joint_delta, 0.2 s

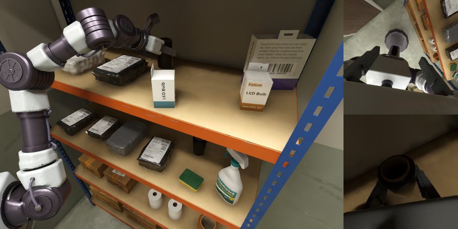R joints 148 1 73 79 57 16 38, 384 -681 1451, 43 -77 -48, -88 -48 0, 57. L joints 162 4 -125 75 66 108 -61, 309 -20 1368, 0 0 -100, 0 -100 0, 104. Torso joints 681. Camera -292 -492 1686, 76 -22 -62, -29 -96 -2

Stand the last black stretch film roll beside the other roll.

R501498500498501504502490 L499499500499500500500500
